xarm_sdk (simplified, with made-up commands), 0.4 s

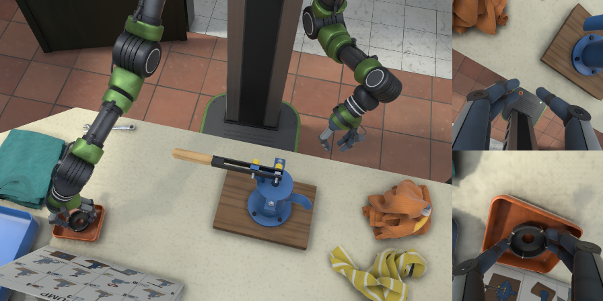R 706 -431 28, 12 9 -99, -52 86 1, 56, tips 0 -37 145, 12 36 147, -12 37 147. L 390 276 151, 21 -1 -98, 41 -91 10, 26, tips 0 22 145, 12 -21 147, -12 -21 146. Camera 1038 64 1277, -45 -8 -89, -18 98 1
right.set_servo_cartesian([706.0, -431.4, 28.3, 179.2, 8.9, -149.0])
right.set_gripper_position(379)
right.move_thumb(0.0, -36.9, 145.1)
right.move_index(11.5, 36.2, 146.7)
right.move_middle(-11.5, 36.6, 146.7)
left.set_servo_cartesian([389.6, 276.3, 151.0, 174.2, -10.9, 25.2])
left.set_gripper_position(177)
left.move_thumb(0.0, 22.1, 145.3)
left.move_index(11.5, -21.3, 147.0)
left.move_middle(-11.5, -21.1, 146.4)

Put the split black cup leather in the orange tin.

right.set_servo_cartesian([705.2, -430.7, 21.8, 179.3, 8.9, -149.1])
right.set_gripper_position(287)
right.move_thumb(0.0, -35.9, 145.1)
right.move_index(11.5, 35.2, 146.7)
right.move_middle(-11.5, 35.7, 146.7)
left.set_servo_cartesian([389.1, 276.3, 151.1, 174.1, -10.9, 25.2])
left.set_gripper_position(179)
left.move_thumb(0.0, 22.1, 145.4)
left.move_index(11.5, -21.4, 146.9)
left.move_middle(-11.5, -21.2, 146.4)
